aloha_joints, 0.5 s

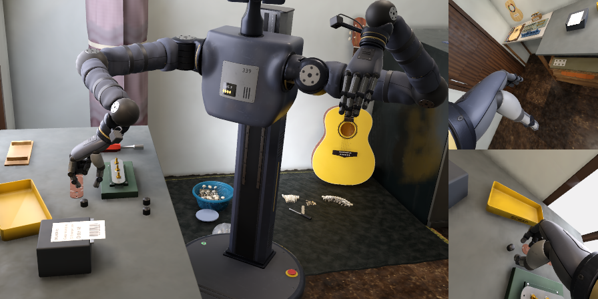R joints 90 30 -98 88 56 -97 114, 616 -197 64, 0 0 -100, 57 -82 0, 18, tips 15 22 124, 16 68 125, 6 43 73, -10 40 66, -21 39 59. L joints 18 92 30 118 97 -100 29, 374 411 346, 0 0 -100, -100 0 0, 96, tips 15 12 123, 21 -106 124, 4 -106 125, -13 -107 122, -28 -104 102. Torso joints 587. Camera 1607 669 740, -83 -39 -40, -45 89 6
[0.319, 1.598, 0.528, 2.051, 1.688, -1.737, 0.502, 1.00, 0.015, 0.012, 0.123, 0.021, -0.106, 0.124, 0.004, -0.106, 0.125, -0.013, -0.107, 0.122, -0.028, -0.104, 0.102, 1.565, 0.516, -1.711, 1.534, 0.986, -1.697, 1.991, 0.19, 0.015, 0.022, 0.124, 0.016, 0.068, 0.125, 0.006, 0.043, 0.073, -0.010, 0.040, 0.066, -0.021, 0.039, 0.059, 0.587]

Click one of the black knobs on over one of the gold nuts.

[0.319, 1.597, 0.528, 2.051, 1.688, -1.737, 0.501, 1.00, 0.015, 0.012, 0.123, 0.021, -0.106, 0.124, 0.004, -0.106, 0.125, -0.013, -0.107, 0.122, -0.028, -0.104, 0.102, 1.526, 0.479, -1.715, 1.464, 0.967, -1.680, 2.010, 0.19, 0.015, 0.023, 0.125, 0.016, 0.070, 0.125, 0.006, 0.043, 0.075, -0.010, 0.040, 0.067, -0.021, 0.038, 0.059, 0.588]
